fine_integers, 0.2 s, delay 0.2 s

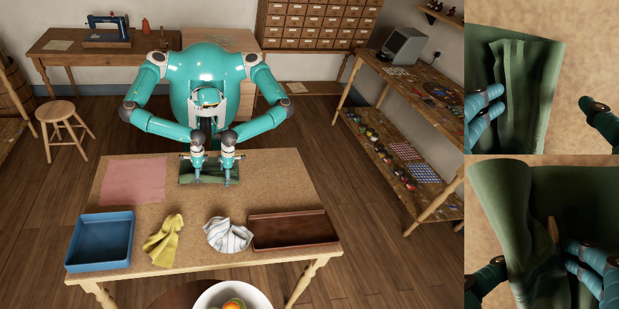R 439 -62 22, -1 0 -100, -100 6 1, 45, tips 0 -32 145, 12 30 146, -12 30 147. L 468 65 39, 0 -2 -100, 100 1 0, 85, tips 0 51 145, 12 -51 147, -12 -51 146. Base. Camera 1316 -81 1000, -71 14 -69, 13 99 7
43889,-6235,2230,21508,-22850,-66,4498,0,-3180,14525,1152,3020,14617,-1151,3035,14660,46809,6533,3873,22043,22208,-158,8505,0,5138,14538,1152,-5071,14670,-1152,-5083,14639,0,0,0

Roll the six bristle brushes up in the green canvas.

43894,-6235,2209,21475,-22883,-60,4373,0,-3125,14563,1152,3037,14613,-1151,2934,14642,46443,6616,3249,22029,22213,-141,8544,0,5131,14535,1151,-5028,14672,-1151,-5044,14709,-22,-15,-1
